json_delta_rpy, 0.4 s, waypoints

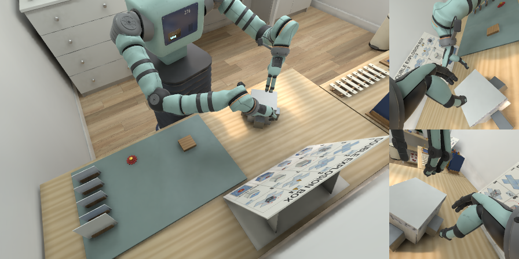R 585 19 102, -20 33 -92, 81 59 3, 55, tips 12 6 105, 18 73 105, 3 74 105. L 531 103 179, 0 0 -100, -59 80 0, 39, tips 13 -14 104, 18 -65 105, 3 -66 105. Base. Camera 850 -494 740, -49 34 -80, 63 77 -7

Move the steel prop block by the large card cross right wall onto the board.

{"right": {"position": {"x": -14.9, "y": 22.4, "z": -70.7}, "rotation": {"roll": -0.1, "pitch": 0.0, "yaw": 0.5}, "thumb": {"thumb_x": 0.1, "thumb_y": 0.1, "thumb_z": 0.0}, "index": {"index_x": 0.0, "index_y": 0.2, "index_z": 0.0}, "middle": {"middle_x": 0.0, "middle_y": -0.4, "middle_z": 0.0}}, "left": {"position": {"x": -0.2, "y": 0.1, "z": 0.0}, "thumb": {"thumb_x": -0.2, "thumb_y": 0.2, "thumb_z": 0.0}, "index": {"index_x": 0.0, "index_y": 0.2, "index_z": 0.0}, "middle": {"middle_x": 0.0, "middle_y": 0.3, "middle_z": -0.1}}}
